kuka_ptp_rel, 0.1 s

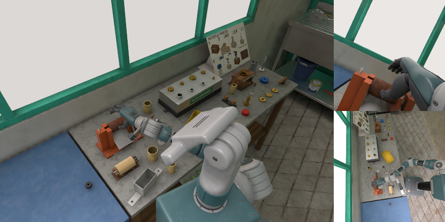R joints 39 22 -46 97 0 -34 53, 675 49 178, 59 42 -69, 70 15 69, 68, tips 15 5 124, 21 88 125, 4 88 125, -12 89 122, -28 91 109. Torso joints 674. Base. Camera -123 232 1005, 62 -36 -69, -47 -88 3

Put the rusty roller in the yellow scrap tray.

PTP_REL {A1 -0.85, A2 -0.90, A3 0.32, A4 -1.10, A5 -1.34, A6 0.84, A7 0.12}
GRIP(65.0)
SET_thumb({thumb_x 0.4, thumb_y 5.0, thumb_z 0.2})
SET_index({index_x 0.0, index_y -2.5, index_z 0.1})
SET_ring({ring_x 0.0, ring_y -0.9, ring_z 0.0})
SET_little({little_x 0.0, little_y -1.0, little_z 0.0})
